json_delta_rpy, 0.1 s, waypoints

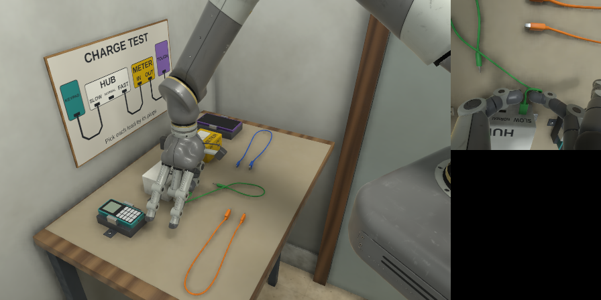R 570 230 28, -5 6 -100, -62 78 7, 10, tips 0 -18 158, 30 124 157, 0 16 160, -30 125 157. Base. Camera -57 481 591, 73 -42 -54, -51 -86 0

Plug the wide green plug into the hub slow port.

{"arm": {"position": {"x": -6.5, "y": -30.9, "z": 10.0}, "rotation": {"roll": 0.5, "pitch": 0.1, "yaw": -0.2}, "grip": 0.00, "thumb": {"thumb_x": 0.0, "thumb_y": 2.4, "thumb_z": -0.8}, "index": {"index_x": 0.0, "index_y": -1.5, "index_z": 0.5}, "middle": {"middle_x": 0.0, "middle_y": -4.1, "middle_z": -1.6}, "ring": {"ring_x": 0.0, "ring_y": -1.1, "ring_z": 0.9}}, "base": {"forward": 0.6, "left": 0.0, "turn_left": 0.0}}
